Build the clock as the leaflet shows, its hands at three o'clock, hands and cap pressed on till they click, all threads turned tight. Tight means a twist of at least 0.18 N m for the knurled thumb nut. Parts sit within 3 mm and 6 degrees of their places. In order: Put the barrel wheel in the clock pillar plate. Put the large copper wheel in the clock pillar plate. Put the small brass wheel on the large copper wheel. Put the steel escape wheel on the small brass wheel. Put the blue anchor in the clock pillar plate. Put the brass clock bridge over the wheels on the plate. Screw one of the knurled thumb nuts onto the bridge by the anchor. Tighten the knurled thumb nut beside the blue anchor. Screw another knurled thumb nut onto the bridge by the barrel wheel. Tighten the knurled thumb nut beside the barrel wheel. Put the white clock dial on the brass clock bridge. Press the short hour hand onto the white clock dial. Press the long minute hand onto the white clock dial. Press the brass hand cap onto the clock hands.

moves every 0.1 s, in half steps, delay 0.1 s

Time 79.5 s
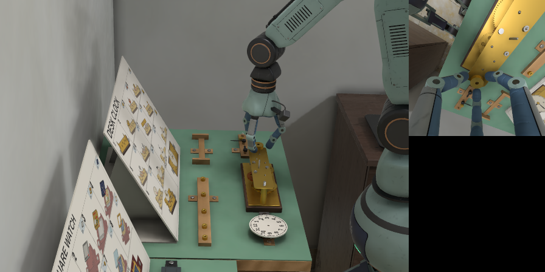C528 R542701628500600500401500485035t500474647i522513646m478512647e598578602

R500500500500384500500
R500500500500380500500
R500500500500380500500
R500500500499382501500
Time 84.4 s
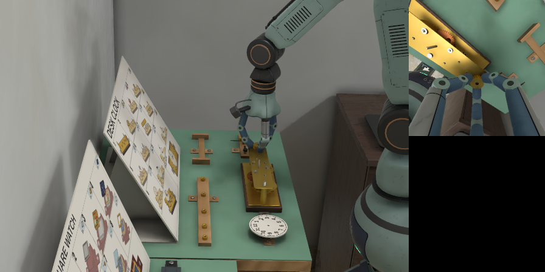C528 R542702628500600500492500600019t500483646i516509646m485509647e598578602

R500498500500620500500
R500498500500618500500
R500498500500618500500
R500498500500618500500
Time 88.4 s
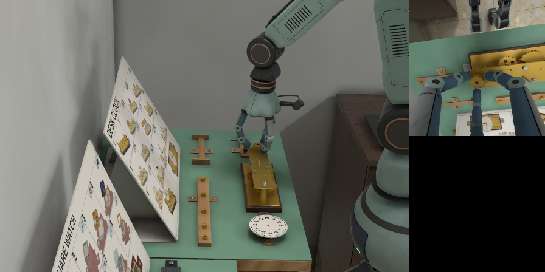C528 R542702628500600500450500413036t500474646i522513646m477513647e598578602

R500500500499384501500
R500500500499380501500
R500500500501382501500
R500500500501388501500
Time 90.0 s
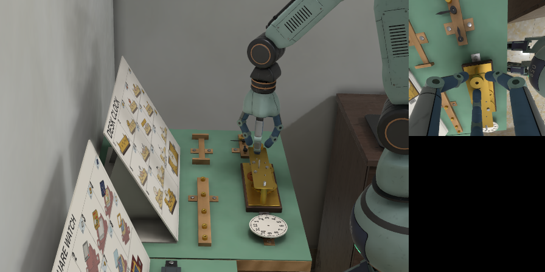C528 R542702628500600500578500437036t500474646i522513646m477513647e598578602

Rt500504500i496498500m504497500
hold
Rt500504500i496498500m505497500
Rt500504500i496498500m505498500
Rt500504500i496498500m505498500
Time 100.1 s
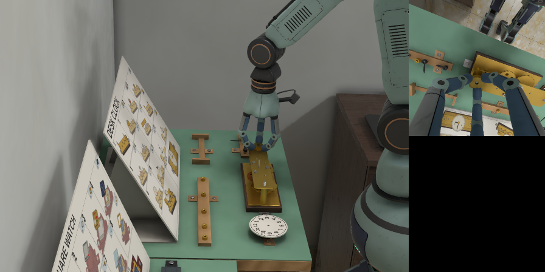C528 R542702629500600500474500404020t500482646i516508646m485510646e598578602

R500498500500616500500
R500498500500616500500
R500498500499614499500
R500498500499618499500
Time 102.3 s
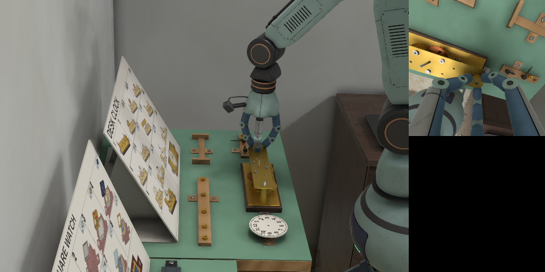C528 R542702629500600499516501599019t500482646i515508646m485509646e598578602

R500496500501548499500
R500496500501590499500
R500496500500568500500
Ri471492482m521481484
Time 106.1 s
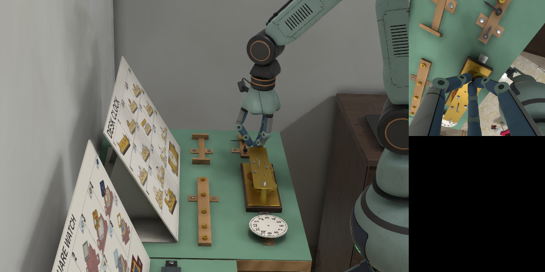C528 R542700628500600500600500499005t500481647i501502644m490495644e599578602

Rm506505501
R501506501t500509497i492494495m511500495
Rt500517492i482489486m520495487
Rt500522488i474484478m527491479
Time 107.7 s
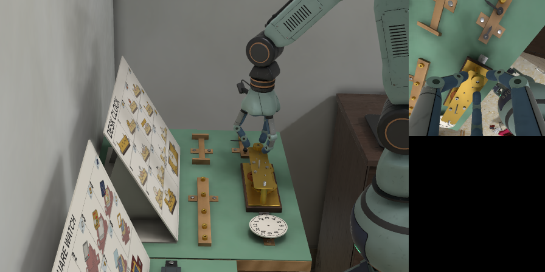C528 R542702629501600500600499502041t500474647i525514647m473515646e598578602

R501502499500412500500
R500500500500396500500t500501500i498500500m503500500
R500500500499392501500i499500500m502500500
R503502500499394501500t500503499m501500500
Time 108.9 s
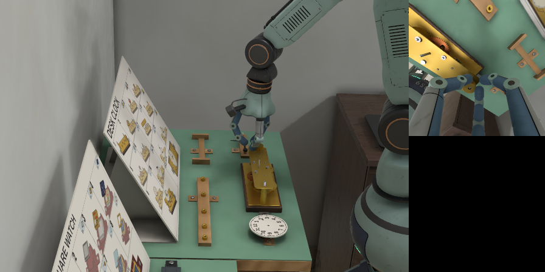C528 R537701629493600502485497599021t500480645i515509644m486512644e597578602

Rm490501502
Rm494500501
R501496501500500497500m499499500
R499486501497500492500m502499500
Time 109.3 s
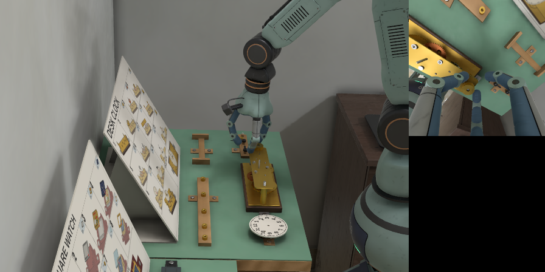C528 R536701629494600502485497599037t500474647i522513646m475514647e597578602

R497478503495494488500m503499499
R503480503497466492500
R507488501500436497500
R511494499500418500500
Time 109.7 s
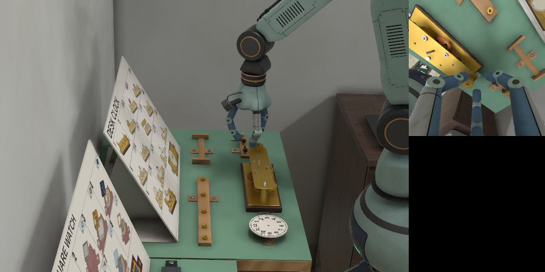C528 R536698630500600500468500595036t500474647i522513646m477513647e596578603

R513498498500410500500
R514500499500408500500
R515500498500408500500
R515500498500406500500
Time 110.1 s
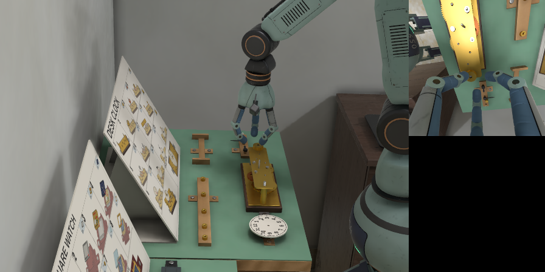C528 R539697629500600500416500553036t500474647i522513646m477513646e599578602

R513502498500408500500
R511506499499408499500
R508510500499414499500
R504518498500446500500
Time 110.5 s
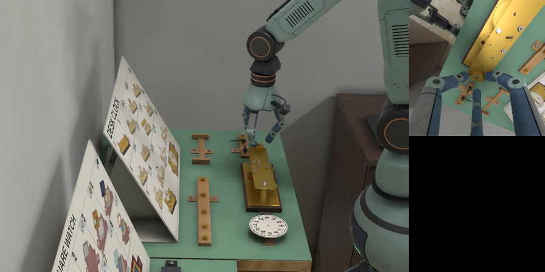C528 R542698629501600500401501487036t500474647i522513646m477513646e601577601

R501522499
R500518500500498500500
R499512501
R500508500
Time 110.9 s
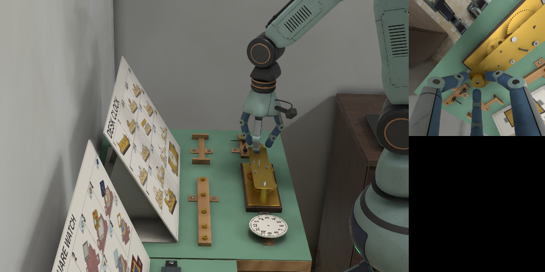C528 R542702629500600500404500471036t500474647i522513646m477513646e598578602

hold
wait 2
R500498500t500505500i497498501m504498500
R500494500
Rt500505500i496497500m504498500
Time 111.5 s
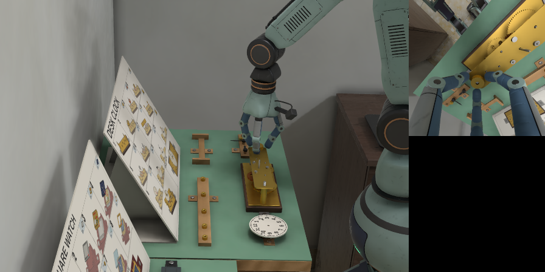C528 R542702629500600500404500471032t500477647i521512647m479512646e598578602

R501498499500506500500t500505500i495497500m504498500
R500500500500534500500t500505500i495497500m504498500
R500500500500560500500t500505500i495497500m504498500
R500500500500546500500t500504498i494497497m504497498
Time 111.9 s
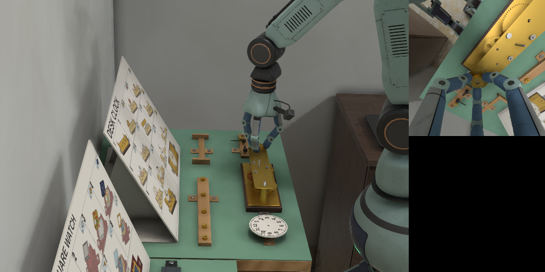C528 R543702629500600500401500488023t500482647i518509648m483511647e598578602

R500500500500518500500t500512494i483493491m514490492
Rt500519489i474488483m523485484
Ri475490485m522486486
R499498501500506500500t500519489i473489483m524485484
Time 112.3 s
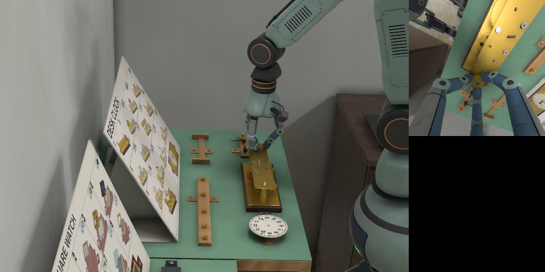C528 R543702628500600500400500503019t500484646i517507646m484510646e598578602

R499498501500534500500t500519489i472489482m525484483
R499498501500560500500
R499498501500546500500i471491482m523483483
Ri469494483m521481484
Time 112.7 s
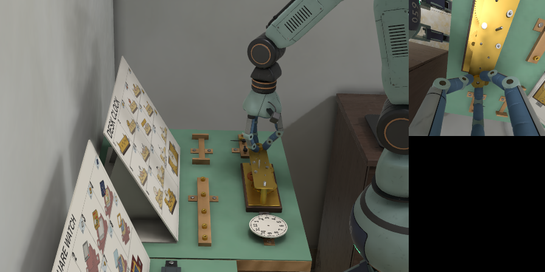C528 R543702629500600500405501530019t500485646i519503646m487513646e598578602

R497496500i468496482m519479484
hold
R497498500501504501500i467498482m519478484
R494498500501514501500
R493496499500524500500i467499482m519477484
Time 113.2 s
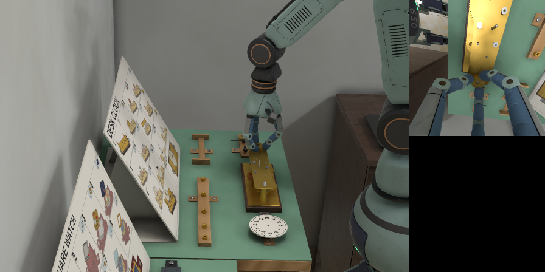C528 R543702629500600500406500534019t500485646i518504646m487513646e598578602

R493496499500518500500
R494498500t501520489m518476483
hold
Rt501520489i469498483m517475483
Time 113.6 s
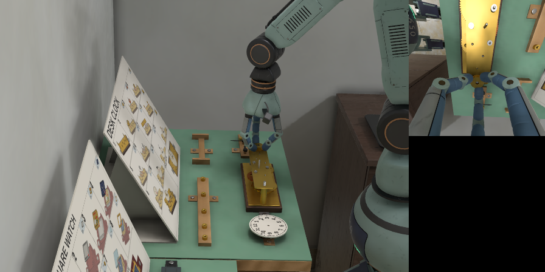C528 R542702628501600500410501544019t500483646i516506646m487512646e598578602

R496498502500504500500
R496498502500516500500
R496498502500526500500
R496498502501520501500t501521489i469499483m517474483
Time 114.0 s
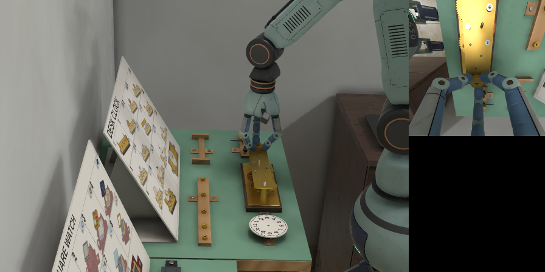C528 R542702628501600500413501550019t500483646i515506645m486512646e598578602

hold
Rt501521489i471501485m517472483
hold
R500498503t501516492i478498489m516479487
R502498504t500506498i493500498m505493497
R504496504t500499500i501501500m499501500
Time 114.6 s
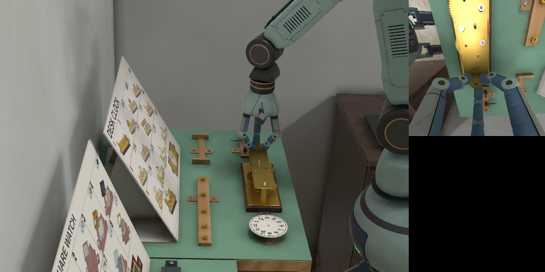C528 R542702628500600500416500555019t500482646i515505645m486512646e598578602

R506488503t500497500i502502500m497501500
R504478501500498500500t500495499i503503499m495502499
R501466501500492500500t500493500i505506500m493501500
R499460501500482500500
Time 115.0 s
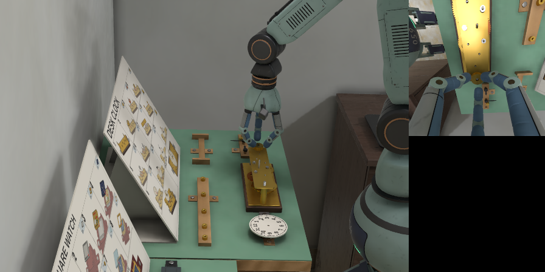C528 R543698629500600500416500554027t500478646i518507645m483514646e600577601

R489464509500454500500i504505501m496499501
R479474521500428500500
R461486538500416500500
R447498547500416500500
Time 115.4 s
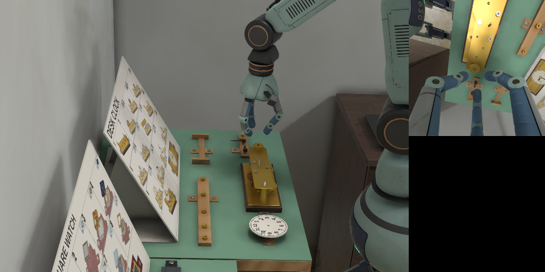C528 R539691632500600500401500517036t500474647i523513646m478514647e603577600

R438502557500416503500
R434502562502416504500
R431502565500416506500
R430504563499416504500
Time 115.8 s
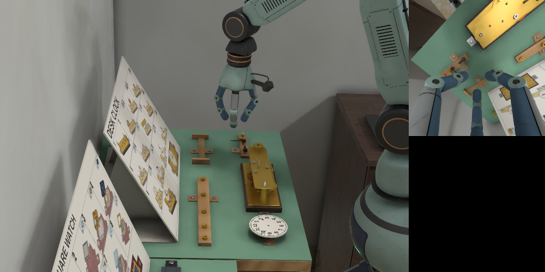C528 R525691644498600499411498454037t500474647i523513646m477513647e591580607

R429504565499414504500
R428502562499416504500
R425504559499414504500
R422508551499418504500
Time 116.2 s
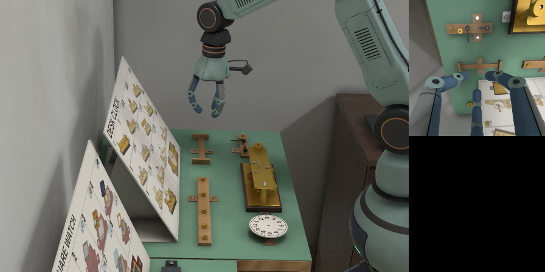C528 R509692658498600496456495410037t500474647i523513646m477513647e577588617

R414514542497430503500
R408518531497448503500
R405524517499472504500
R401528505500492503500
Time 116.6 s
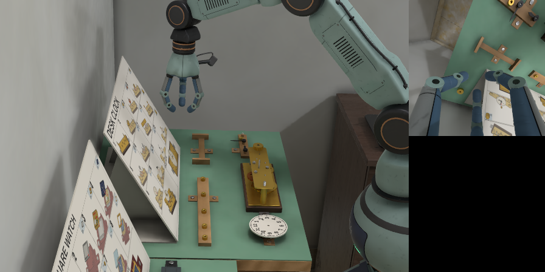C528 R490695667499600493501493400037t500474647i523513646m477513647e562601627

R402532498
R408536495
R420538493
R437540492
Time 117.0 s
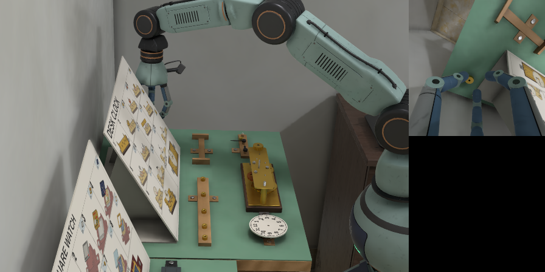C528 R470703666499600493503493400037t500474647i523513646m477513647e548620632

R451536489
R465528491
R483514495
hold
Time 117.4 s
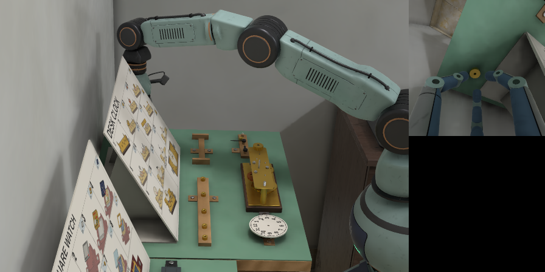C528 R461710664499600493502493400037t500474647i523513646m477513647e540635633

hold
hold
hold
hold
R499502501
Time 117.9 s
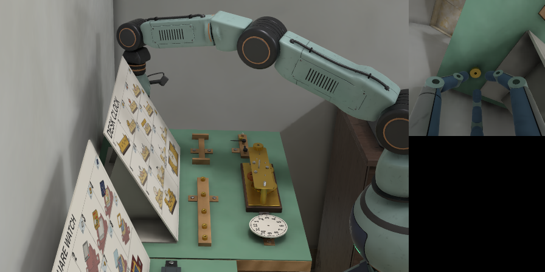C528 R460710664498600493502493400037t500474647i523513646m477513647e540636633

hold
hold
hold
R500512503
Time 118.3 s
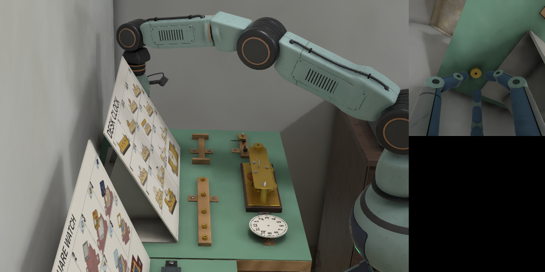C528 R460710665498600493502493400037t500474647i523513646m477513647e540637633

R500524503
R500530500
R500530500
R500526500
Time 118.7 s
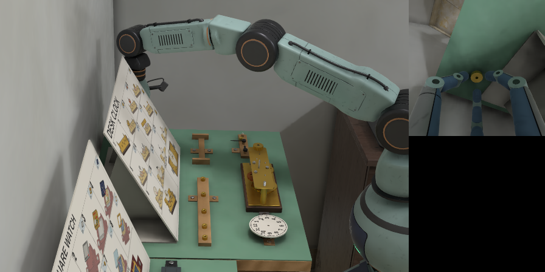C528 R460715665498600493502493400037t500474647i523513646m477513647e539638633

R500518500
R500508500
hold
hold
Rt500505500i496498500m504497500
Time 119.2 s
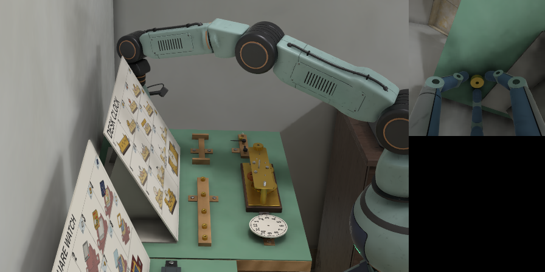C528 R460718665498600493502493400037t500474647i523513646m477513647e539639633

hold
Rt500505500i496498500m504497500
Rt500505500i496498500m504497500
Rt500505500i496498500m504498500
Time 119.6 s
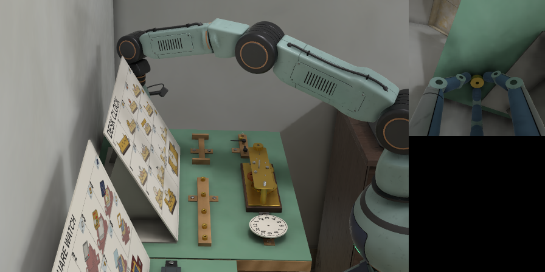C528 R460718665498600493502493400027t500479647i519511646m481511647e539639633

Rt500505500i496498500m505498500
Rt500501499i499499499m502499499
Rt500507497i491495496m510494495
Rt500513493i483490490m517490489
Rt500517491i478488487m521487486
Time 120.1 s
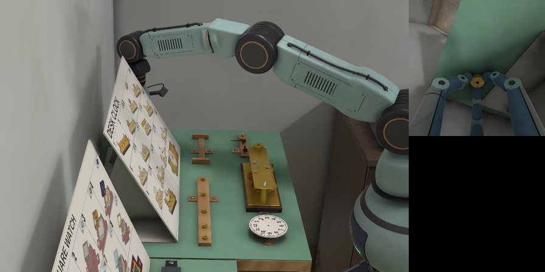C528 R460718665498600493502493400022t500482647i517510647m484509647e539639633

R500494500m521488487
R500484500i480488488m520489488
R500468500
R500456500
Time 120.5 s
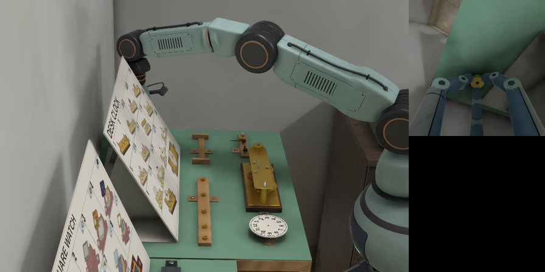C528 R460717665498600493502493400019t500483646i516509646m485508646e539639633

R510448501
R524450506
R546452509
R569458510
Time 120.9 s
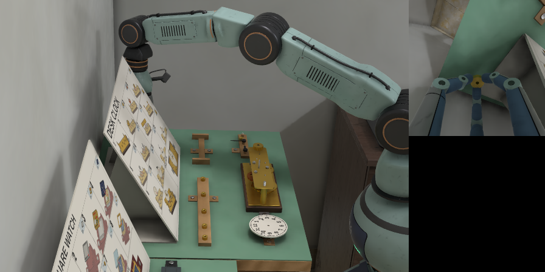C528 R463706666498600493502493400019t500483646i516509646m485509646e542632633

R588462509
R601466504
R606468496
R607470486
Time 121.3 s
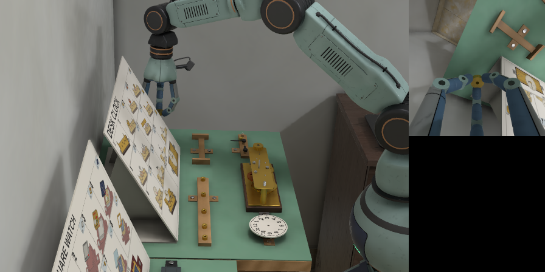C528 R480698667497600493502493400019t500483646i516509646m485509646e554611630

R599476468499488499500
R589484443500472497500
R575490425500462497500
R562494410500458497500
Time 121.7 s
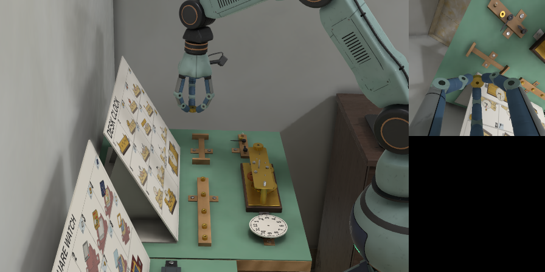C528 R502693660498600493512493401019t500483646i516509646m485509646e570593621

R553498402499458499500
R550498402499458499500
R551498401499458499500
R551498398499458499500
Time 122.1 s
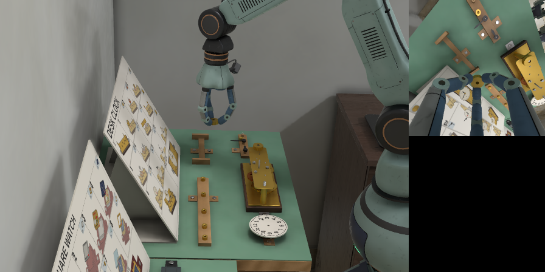C528 R515692640500600493542493410019t500483646i516509646m485509646e581585610

R550500400500458500500
R551500401499458499500
R551498401499458499500
R550498402499458499500
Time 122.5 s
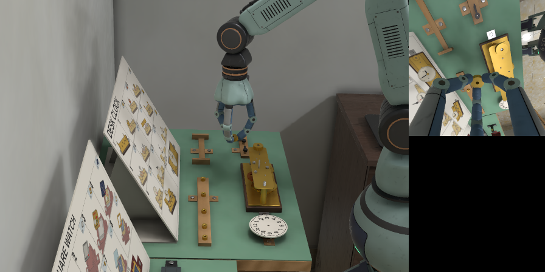C528 R527692618503600494569493428019t500483646i516509646m485509646e593579602

R550498400499458499500
R548498404499458499500
R542500417499458499500
R533504433497458500500
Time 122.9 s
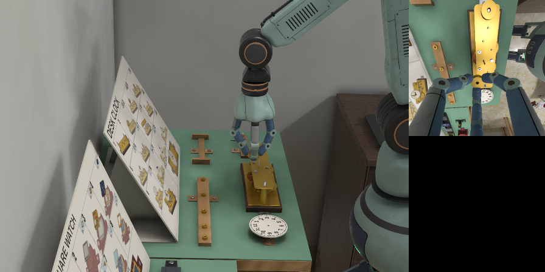C528 R538692597505600495588493453019t500483646i516509646m485509646e604576600

R522514455497462500500
R510526477499470499500
R502526489499480499500
hold
